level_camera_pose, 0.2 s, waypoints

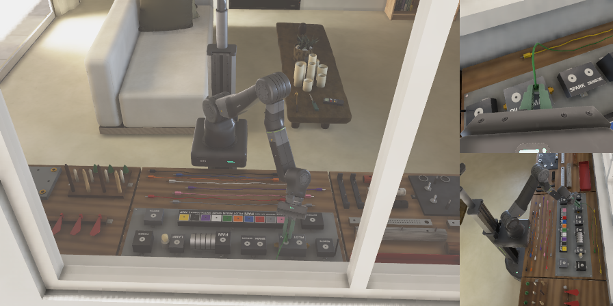R 225 1334 1159, -19 76 -62, -95 0 30, 11. Base. Camera 1422, 0 63 78, 100 0 0
R556833540481576438405500530011 B500500500

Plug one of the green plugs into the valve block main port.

R556837539481577439405500530000
